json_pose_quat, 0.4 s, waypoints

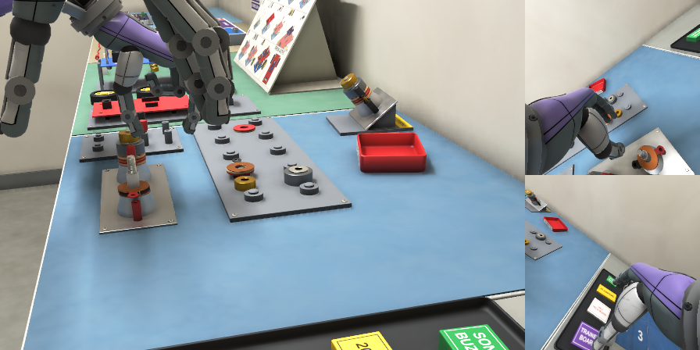R 450 -316 210, 0 0 -100, 100 0 0, 96, tips 15 -12 123, 21 106 124, 4 106 125, -13 107 122. L 499 56 98, 1 0 -100, -100 1 -1, 47, tips 15 -16 124, 24 -78 126, 6 -78 126, -10 -40 66. Base. Camera 457 -708 302, 20 92 -34, 97 -22 -4
{"right": {"position": [0.450, -0.316, 0.210], "rotation": [0.000, -0.707, -0.707, 0.000], "gripper": 0.096, "thumb": [0.015, -0.012, 0.123], "index": [0.021, 0.106, 0.124], "middle": [0.004, 0.106, 0.125], "ring": [-0.013, 0.107, 0.122]}, "left": {"position": [0.499, 0.056, 0.098], "rotation": [0.002, -0.703, 0.711, -0.003], "gripper": 0.047, "thumb": [0.015, -0.016, 0.124], "index": [0.024, -0.078, 0.126], "middle": [0.006, -0.078, 0.126], "ring": [-0.010, -0.040, 0.066]}, "base": [0.000, 0.000, 0.000]}

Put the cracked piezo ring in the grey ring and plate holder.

{"left": {"position": [0.454, 0.034, 0.069], "rotation": [0.000, -0.703, 0.711, 0.000], "gripper": 0.048, "ring": [-0.010, -0.040, 0.065]}}
